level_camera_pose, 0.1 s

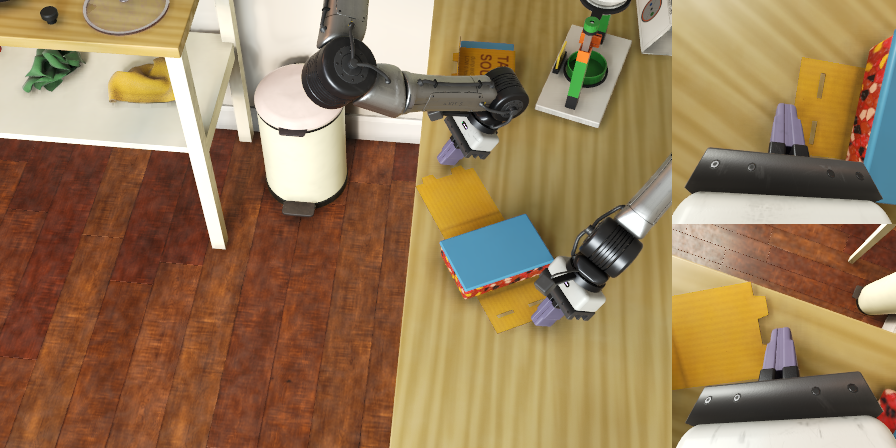R 174 1334 1126, -52 85 -13, -35 -7 93, 0. L 308 1333 770, -51 82 -25, -35 7 93, 0. Base. Camera 1354, -3 81 59, 100 3 0
R543833531448585487465493593000 L577833443449582475465507593000 B500500500

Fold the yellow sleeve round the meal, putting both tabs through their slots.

R544834529449585486465494593001 L576833444449582476465506594000
